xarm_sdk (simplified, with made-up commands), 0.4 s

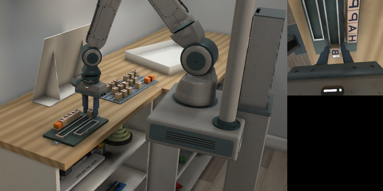R 436 81 837, 0 0 -100, 99 -13 0, 34. Base. Camera -176 1294 1505, 29 -87 -40, -94 -34 5
arm.set_servo_cartesian([435.7, 81.4, 837.1, -179.9, -0.2, 82.7])
arm.set_gripper_position(262)
base.move(0.0, 0.0, 0.0)

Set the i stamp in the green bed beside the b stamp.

arm.set_servo_cartesian([436.3, 72.0, 868.2, -179.9, -0.2, 82.7])
